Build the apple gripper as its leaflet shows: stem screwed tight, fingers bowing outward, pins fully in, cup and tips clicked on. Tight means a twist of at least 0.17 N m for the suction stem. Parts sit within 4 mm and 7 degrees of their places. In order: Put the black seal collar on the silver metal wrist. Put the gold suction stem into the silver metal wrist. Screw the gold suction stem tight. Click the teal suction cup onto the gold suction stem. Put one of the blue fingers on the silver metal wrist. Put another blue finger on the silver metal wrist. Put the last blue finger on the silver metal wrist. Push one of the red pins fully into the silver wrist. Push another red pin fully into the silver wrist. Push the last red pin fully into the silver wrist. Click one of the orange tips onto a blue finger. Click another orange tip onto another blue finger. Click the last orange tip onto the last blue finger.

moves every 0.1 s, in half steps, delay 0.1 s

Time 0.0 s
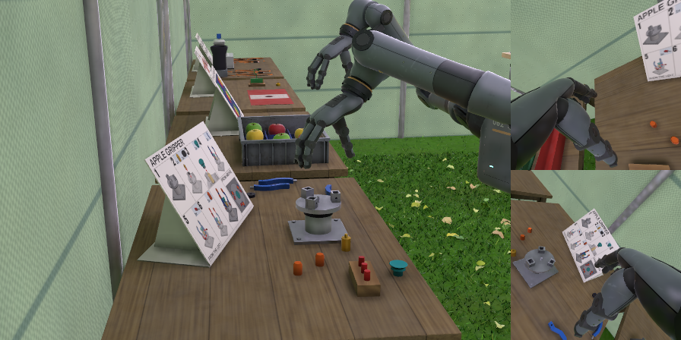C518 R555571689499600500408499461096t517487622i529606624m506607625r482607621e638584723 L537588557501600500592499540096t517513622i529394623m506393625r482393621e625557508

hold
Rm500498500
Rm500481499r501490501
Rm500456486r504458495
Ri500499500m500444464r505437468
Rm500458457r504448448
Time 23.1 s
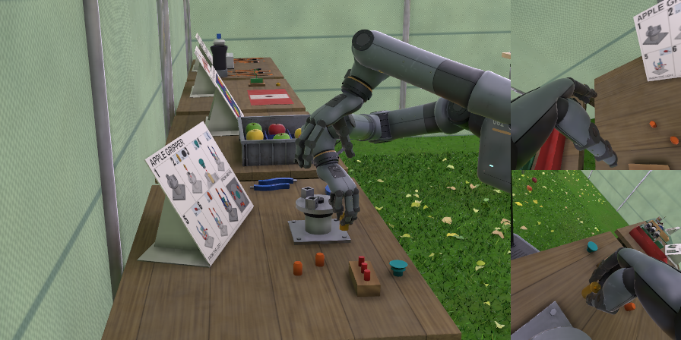C518 R553638605500600500548500413015t516530624i525563625m506560625r486542556e590605695 L537588557501600500592499540096t517513622i529394623m506393625r482393621e625557508

R418416501499454498500
R406414506500446500500e426452408
R407416510500442500500e430420407
R427430515499446498500e448414421
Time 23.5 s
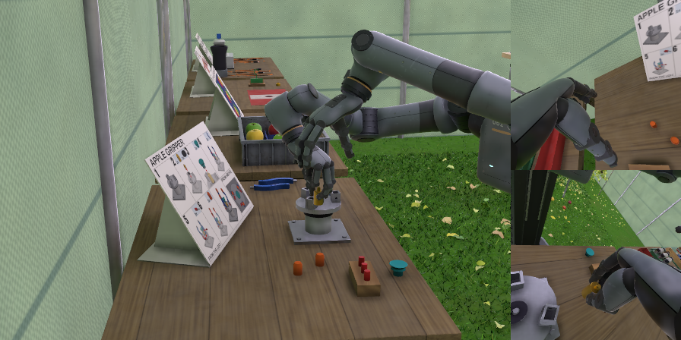C518 R533621606500600500577500436015t516530624i525563625m506560625r486542556e575595677 L537588557501600500592499540096t517513622i529394623m506393625r482393621e625557508

R449446518500450500500e467424436
R463462518500456500500e479410452 Le500500500
R472470518500460500500e490398461
R478474520501462502500e499392463
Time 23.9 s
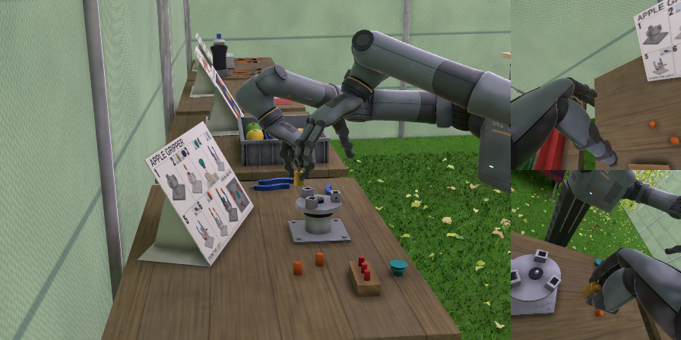C518 R524612610501600501594499466015t516530624i525563625m506560625r486542556e570575665 L537588557501600500592499540096t517513622i529394623m506393625r482393621e625557508

R490482523501462502500e505400464
R495484528501460502500e511408462
R508490539502452499500e518420475
R524502552502440499500e524438504
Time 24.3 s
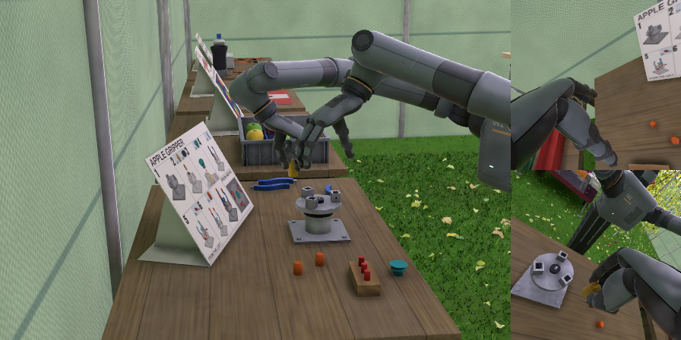C518 R523609617501600502600499497015t516530624i525563625m506560625r486542556e572556658 L537588557501600500592499540096t517513622i529394623m506393625r482393621e625557508

R546520562502434499500e526460545
R565538567502434499500e530478575
R568548561502442499500e530490575
R560554546502452499500
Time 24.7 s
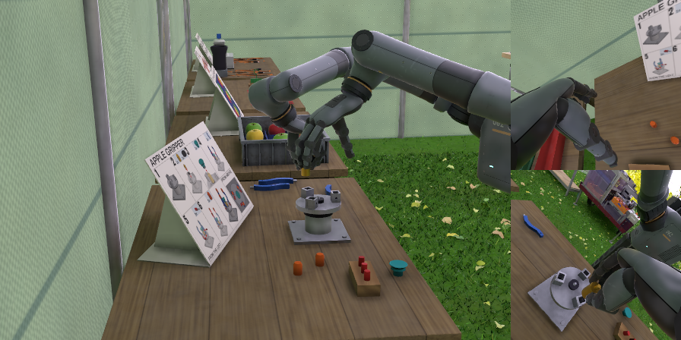C518 R535616630501600502591498542015t516530624i525563625m506560625r486542556e578550671 L537588557501600500592499540096t517513622i529394623m506393625r482393621e625557508

R540548527502468499500
R520542511502484499500t505526490m500488494
R507530502502494499500
R502522501
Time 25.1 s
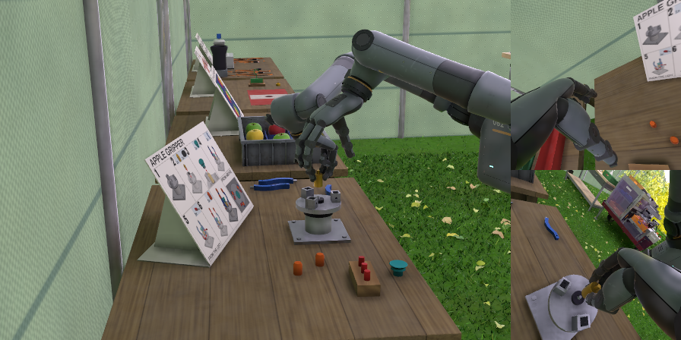C518 R540624634501600503583498556015t517531623i525563625m506560625r486542556e580551676 L537588557501600500592499540096t517513622i529394623m506393625r482393621e625557508

R501512502
R500506500
hold
hold
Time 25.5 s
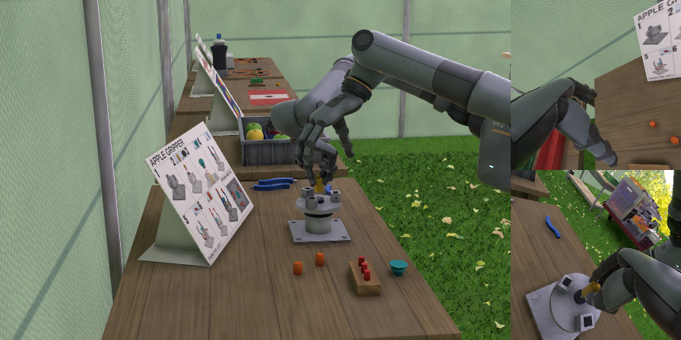C518 R540627634501600503583498556015t518531623i525563625m506560624r486542556e579553675 L537588557501600500592499540096t517513622i529394623m506393625r482393621e625557508

R500500500
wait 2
R502500499
R502502499
R502506499501500502500
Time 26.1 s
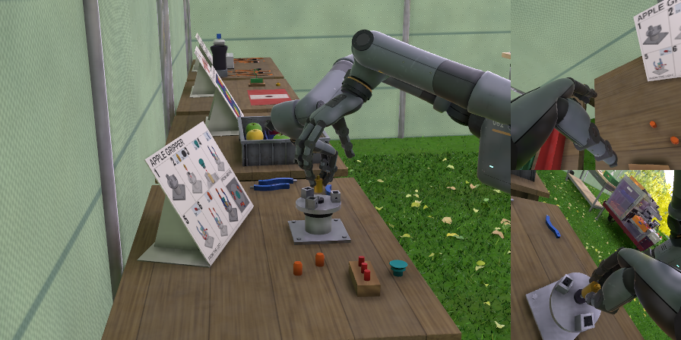C518 R541627634501600503583498556015t518531623i525563625m506560624r486542556e579553676 L537588557501600500592499540096t517513622i529394623m506393625r482393621e625557508

R500510500
R500510500
R500508500
R502506499
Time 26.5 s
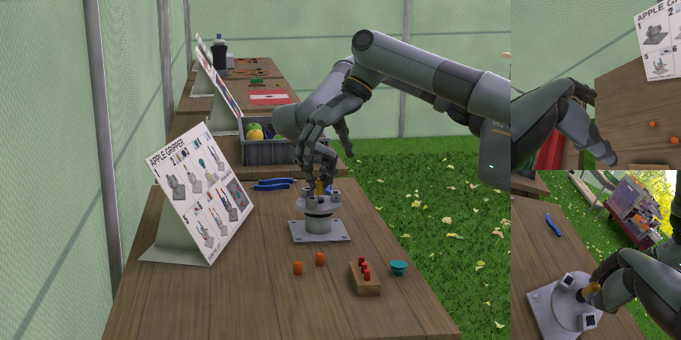C518 R541629634500600504583498556015t518531623i525563625m506560624r486542556e579553675 L537588557501600500592499540096t517513622i529394623m506393625r482393621e625557508

R502506499
R500506500
R500506500
R500506500t502526490i499484494
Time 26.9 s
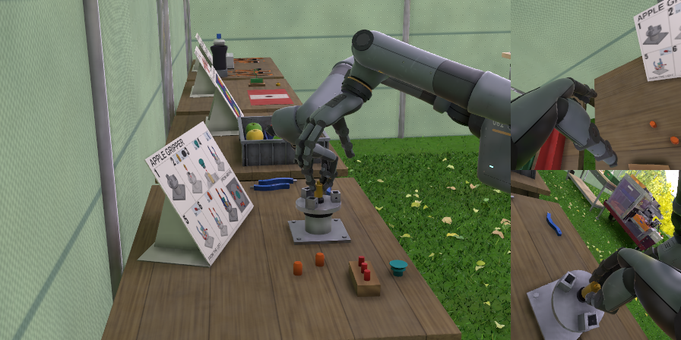C518 R541631634500600504583498556015t518531623i525563625m506560624r486542556e578554675 L537588557501600500592499540096t517513622i529394623m506393625r482393621e625557508

R500504500
hold
hold
R500500500
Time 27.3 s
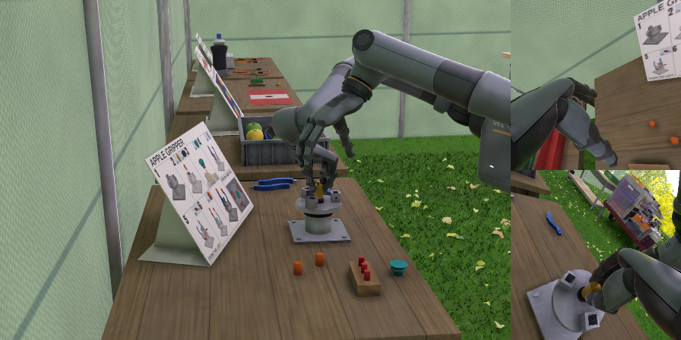C518 R541631634500600504583498556014t517531623i525563625m506560624r486542556e578554675 L537588557501600500592499540096t517513622i529394623m506393625r482393621e625557508

R500498500500504500500
R500498500498526501500e502494501
R500498500498554501500
R500498500500578500500
R502498499500594500500e514502527
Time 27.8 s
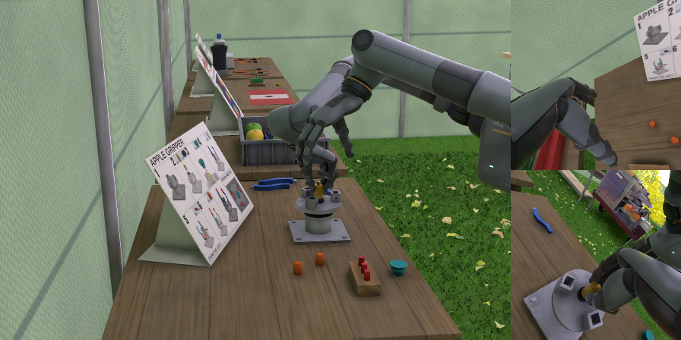C518 R541631634500600503595499532015t517531623i525563625m506560624r486542556e579554677 L537588557501600500592499540096t517513622i529394623m506393625r482393621e625557508

R502498499500602500500
R502498499498602499500
R502498499498600499500e540498556
R502498499500600500500
